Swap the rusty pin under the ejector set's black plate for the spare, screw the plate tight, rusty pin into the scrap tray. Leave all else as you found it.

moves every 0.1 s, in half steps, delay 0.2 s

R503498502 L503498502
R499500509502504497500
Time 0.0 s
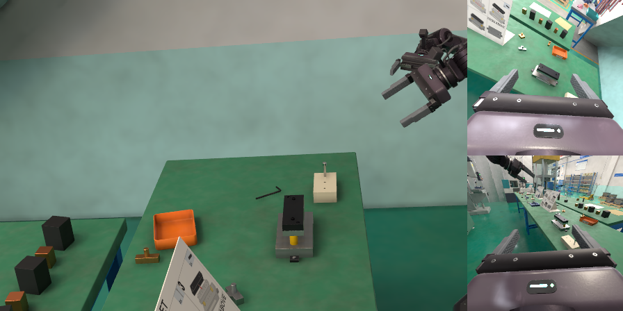C524 R621690800452508413412490547110e723709884 L582667670413550497481472594110e712646648

R494502517507508490500
R485504526508514484500
R481506537511518479500
R479506544515520477500
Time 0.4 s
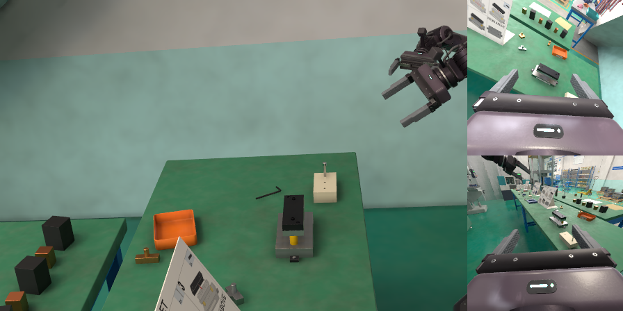C524 R620690802449513415414493551110e722707885 L582667670413550497481472594110e712646648

R477506542515520477500
R478506541514522475500 L503498499
R479506544512524477500
R481506545512524477500
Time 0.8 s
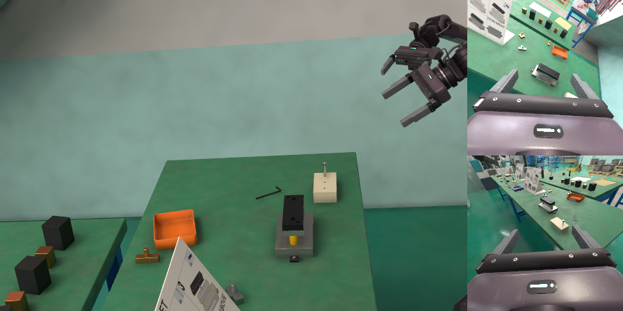C524 R614692811441532426422502563110e719702890 L582667670413550497481472594110e711646648

R481506545514524478500
R479506544513524480500
R481506545513526480500
R481504545513526480500
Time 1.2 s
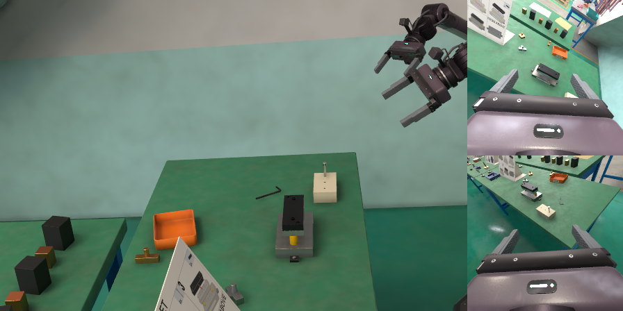C524 R609694821435549442436507577110e712695893 L582667670413550497481472594110e712646648

R482504543512526482500e457464508
R481504545512528482500e460456510
R482504546514528483500e458456506
R483504544513528484500e457458501
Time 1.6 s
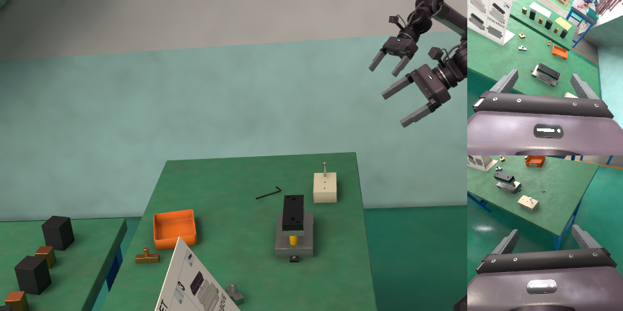C524 R604695831434564461455508589110e702689894 L582667670413550497481472594110e712646648

R483502544513528484500e456460498
R483502544513528487500e461444498
R482502546513530487500e472426506
R484502547513530487500e475416503
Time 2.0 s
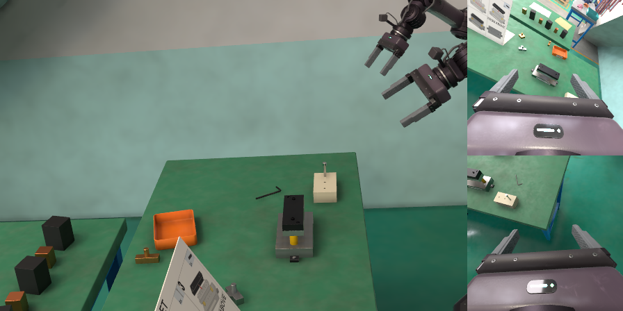C524 R599696841436575482476503597110e693679895 L582667670413550497481472594110e712646649

R485500545515530488500e473412494 Le494500498
R487500542514528490500e476418489
R490500534510522492500e480434487
R495500523506514494500e485464490
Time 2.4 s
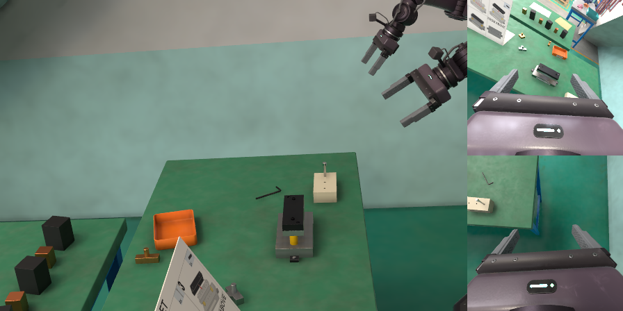C524 R595697851442581504499494600110e687661895 L582667670413550497481472594110e712647648

Re492486495
hold
hold
hold
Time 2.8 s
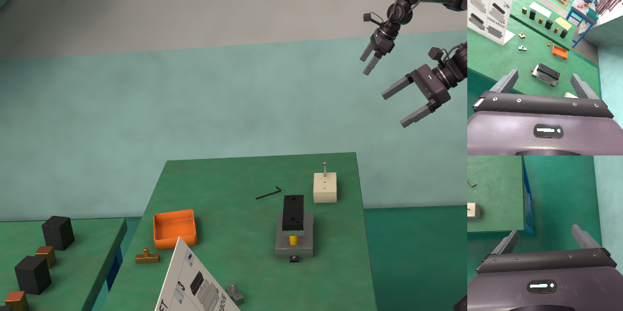C524 R593697854445583512507490599110e685652893 L582667670413550497481472594110e712647648

hold
hold
R504498500
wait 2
R503498502
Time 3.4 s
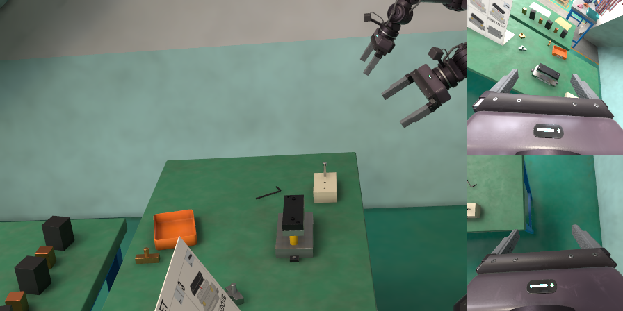C524 R594697854445583512507490599110e685652893 L582667670413550497481472594110e712647648

B502502501
B506507502
B512514504
B519521507
B525527509
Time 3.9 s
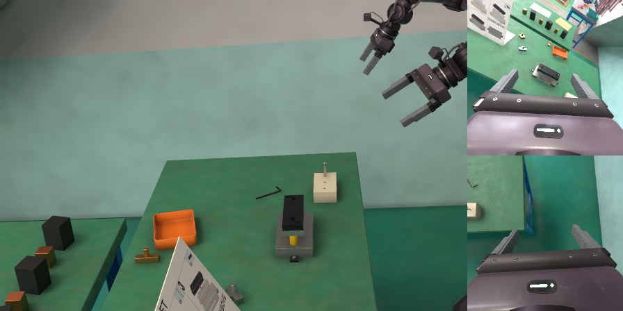C524 R593696854445583512507490599110e683652892 L581666669413550497481472594110e711647647

B530533511
B534538512
B537542513
B540545514
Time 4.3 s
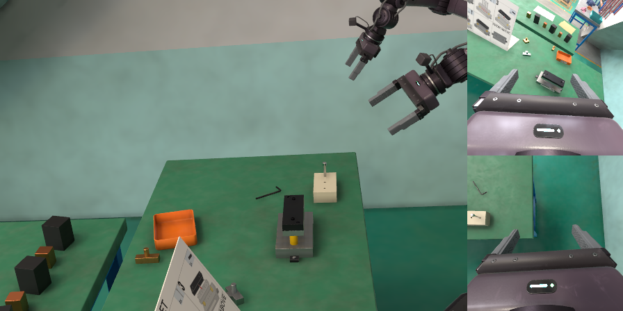C524 R573697839445583510504490599110e660652879 L568667655414550494477472593110e696647635

B542548516
B544550516
B545551516
B545550516
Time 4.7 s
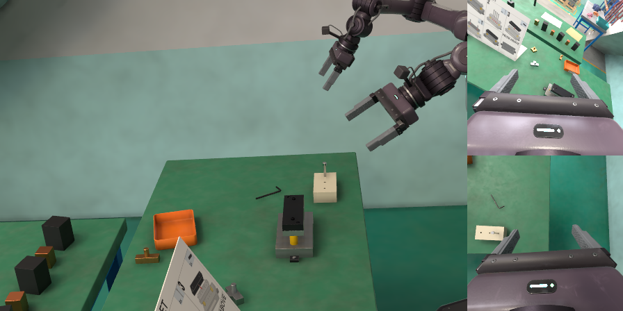C524 R551697821444583508500490600110e639652866 L553667636414550490474472592110e684647623

B543548516
B541546515
B538542514
B534538512
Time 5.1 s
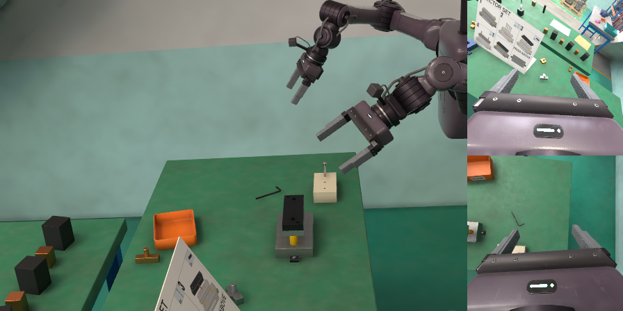C524 R523697795444583505495490599110e609652845 L534667610415550486469472591110e666647605

B530534511
B525528509
B520522507
B514516505
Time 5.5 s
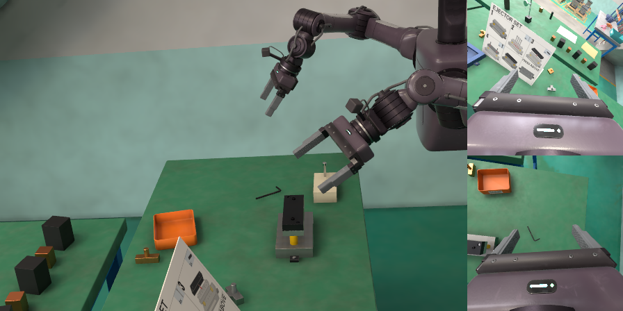C524 R503697774444583503491490599110e587652828 L521667590415550483466472590110e653647591

B508509503
hold
hold
hold
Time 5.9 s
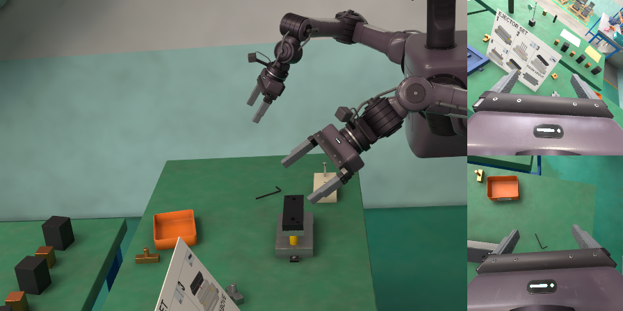C524 R494697765444583502489490599110e577652821 L515667582415550482464472589110e648647584

hold
hold
hold
hold
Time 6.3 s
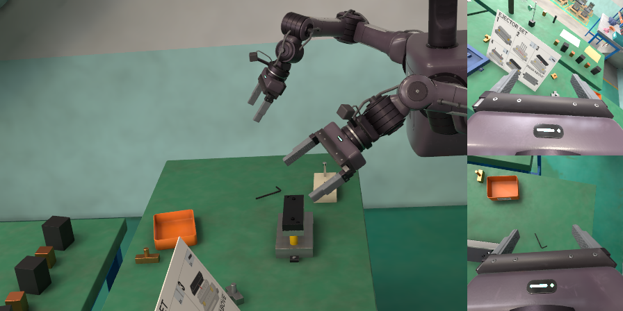C524 R495697766444583502489490599110e577652821 L516667583415550481464472589110e648647584

hold
hold
hold
L496516524499500497460
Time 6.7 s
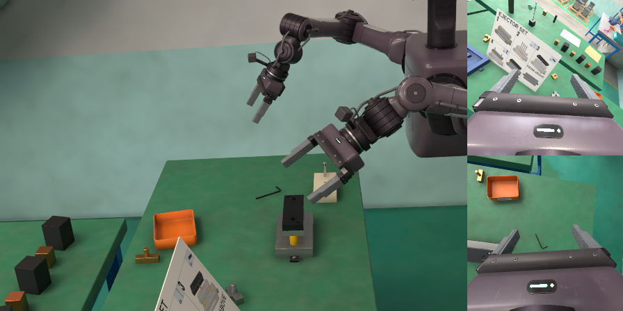C524 R494697765444583502489490599110e577652820 L516667582415550482464472589110e647647584

L490534548498502492460
L487548568498502489460
L485558581498502489500
L484562587497504486500
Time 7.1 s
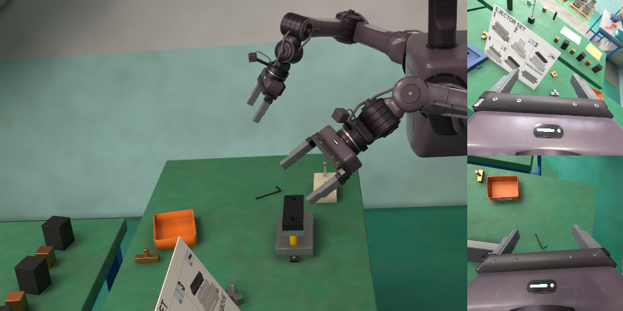C524 R494697766444583502489490599110e577652820 L514671587417552482464474590110e644646583

L486562588497504486460
L485564586497504486460
L487558579497504486460
L493538555498502492460
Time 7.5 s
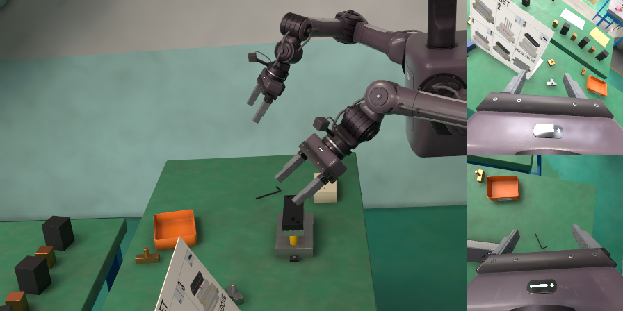C524 R494697766444583502489490599110e577652820 L510685606422560483464479591070e626646576

L497516527499500497500
L503506514
L504506512499500497500
L503508514
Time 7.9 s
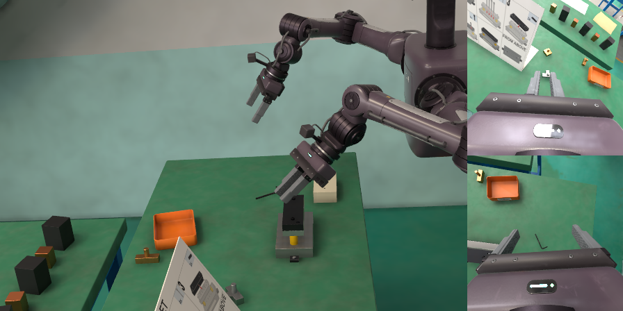C524 R494697766444583502489490599110e577652820 L507694618426565483464483592015e607654574

L499508513499502497500
L499508513
L500508514501500498500
L501508513
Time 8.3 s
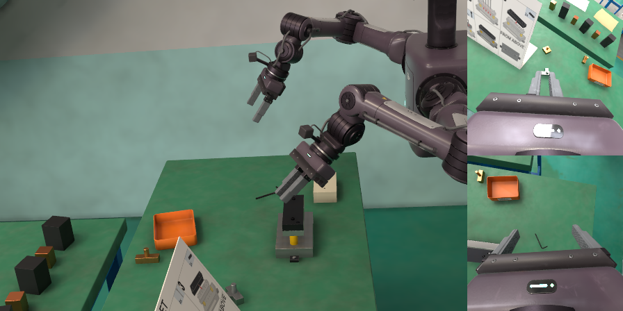C524 R494697766444583502489490599110e577652820 L507696621427566483464484592015e602657574

L501508513498500499500e471516505
L502510516499500497500
L499508516
Re500502500 L500508512499500497500e481484504
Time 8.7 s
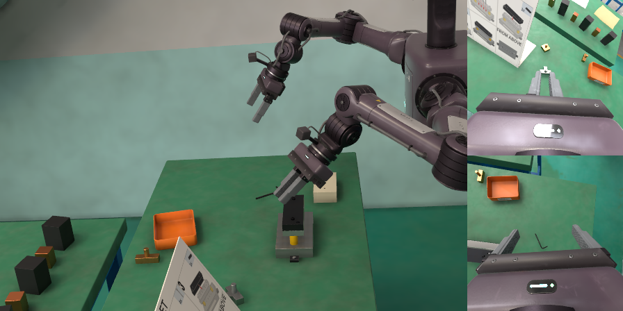C524 R494697766444583502489490599110e577652821 L507698623428567483464484592015e597661574

Re499500497 L502508516e478470505
Re498500496 L504510524498502496500e470464509
L505516529499502494500e462460514
L504518531497500493500e457460515
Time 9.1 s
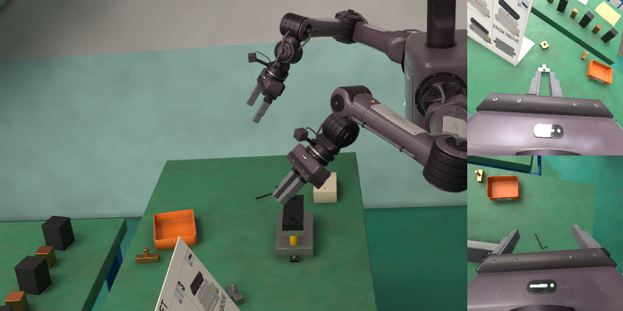C524 R494697766444583502489490599110e577651821 L506700626429568484464484592015e593660575

L502518530496500495500e451458521
L503516528498500496500e459468519
L505516529499502494500e461476520
L509526549498502492500e441458533
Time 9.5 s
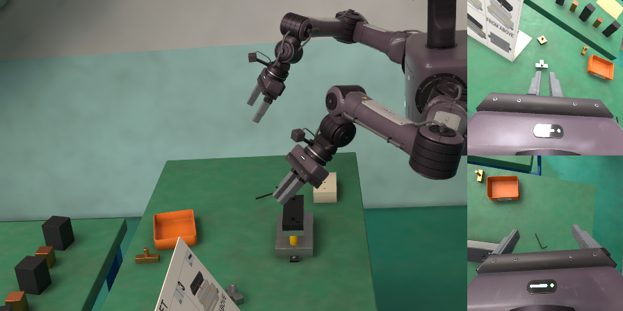C524 R494697766444583502489490599110e577651820 L506703632431570484465487593015e585654578

L516538575500504488500e415440562
L522540591499504487500e406428582
L529540595497504486500e410420602
L536536595497504486500e423418615
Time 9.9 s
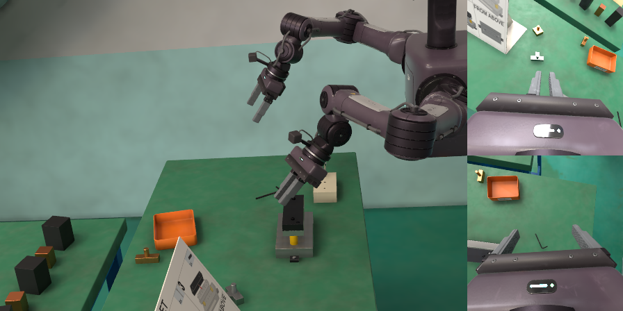C524 R494696765444583502489490599110e577651821 L508710643435574485466489593015e572644586

L544530593499504487500e441422628
L550528592500506486500e459430633
L550530592500506486500e470450631
L550530592500504486500e472482617
